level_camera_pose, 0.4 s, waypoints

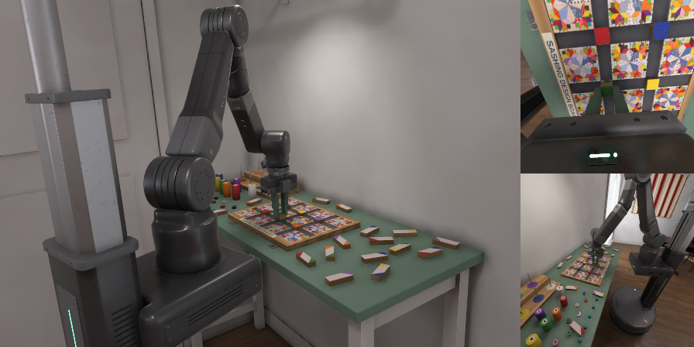R 37 434 1226, 0 100 0, 85 0 53, 21. Base. Camera 478, -1 24 97, 100 6 0
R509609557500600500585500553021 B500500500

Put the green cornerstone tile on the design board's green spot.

R509610557500600500585500552000 B500500499
